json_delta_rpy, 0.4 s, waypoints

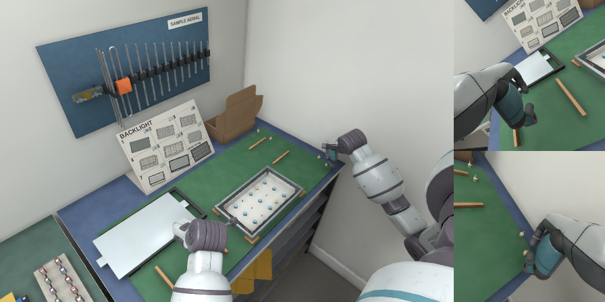R 483 -590 882, 0 0 -100, 58 -82 0, 8, tips 24 38 133, 26 78 135, 9 55 93. L 575 183 950, 0 -1 -100, -100 1 0, 16, tips 24 -33 133, 26 -84 135, 8 -55 93. Base. Camera 162 448 1783, 52 -54 -65, -71 -70 1

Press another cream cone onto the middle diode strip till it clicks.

{"right": {"position": {"x": 1.7, "y": 1.8, "z": -27.9}, "grip": 0.07, "thumb": {"thumb_x": 0.1, "thumb_y": -0.2, "thumb_z": 0.0}, "index": {"index_x": 0.0, "index_y": 0.1, "index_z": 0.0}, "middle": {"middle_x": 0.0, "middle_y": -0.4, "middle_z": -0.5}}, "left": {"position": {"x": 0.1, "y": 0.3, "z": -0.3}, "thumb": {"thumb_x": -0.1, "thumb_y": -0.2, "thumb_z": 0.0}, "index": {"index_x": -0.2, "index_y": 0.3, "index_z": 0.3}, "middle": {"middle_x": 0.0, "middle_y": 0.4, "middle_z": 0.0}}, "base": {"forward": 0.0, "left": -0.1, "turn_left": 0.0}}
